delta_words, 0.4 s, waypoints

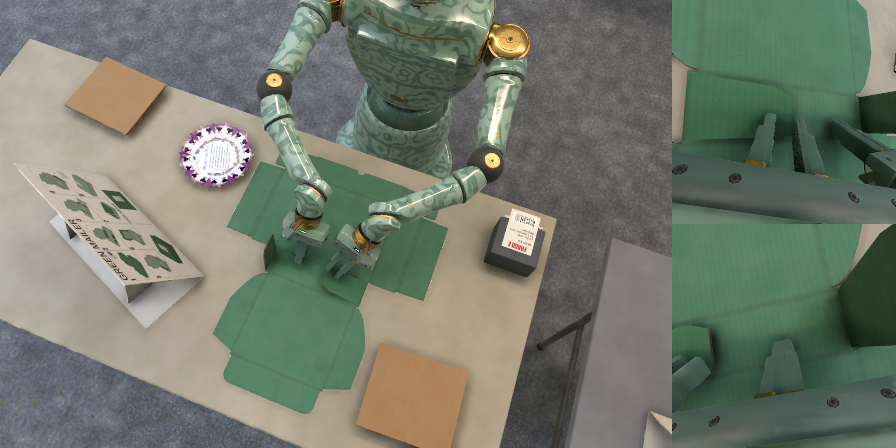R -75 1382 518, -18 86 -48, -93 1 36, 0. L 16 1365 481, -56 75 -35, -78 -33 53, 20. Base. Camera 2140, 1 91 41, 100 -1 0

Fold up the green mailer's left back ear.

R right 1 up 8 tipaway 1 L right 1 up 15 near 1 tipaway 0
